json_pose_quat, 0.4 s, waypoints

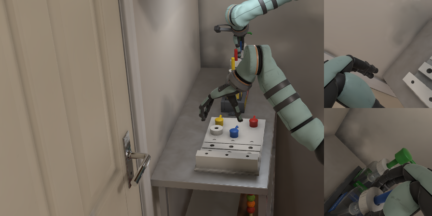R 610 -321 149, 0 0 -100, 11 -99 0, 33, tips 7 17 104, 21 61 105, 5 64 105. L 491 293 190, 0 1 -100, -100 -9 0, 81, tips 13 10 103, 18 -89 104, 3 -89 105. Base. Camera 121 1466 828, 38 -81 -44, -92 -39 -7
{"right": {"position": [0.610, -0.321, 0.149], "rotation": [0.001, 0.998, 0.057, 0.000], "gripper": 0.033, "thumb": [0.007, 0.017, 0.104], "index": [0.021, 0.061, 0.105], "middle": [0.005, 0.064, 0.105]}, "left": {"position": [0.491, 0.293, 0.190], "rotation": [0.001, -0.737, 0.676, 0.003], "gripper": 0.081, "thumb": [0.013, 0.010, 0.103], "index": [0.018, -0.089, 0.104], "middle": [0.003, -0.089, 0.105]}, "base": [0.000, 0.000, 0.000]}

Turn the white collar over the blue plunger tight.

{"right": {"position": [0.608, -0.321, 0.148], "rotation": [0.000, 0.999, 0.043, 0.002], "gripper": 0.019, "thumb": [0.018, 0.043, 0.096], "index": [0.018, 0.049, 0.102], "middle": [0.004, 0.050, 0.101]}, "left": {"position": [0.490, 0.293, 0.190]}}
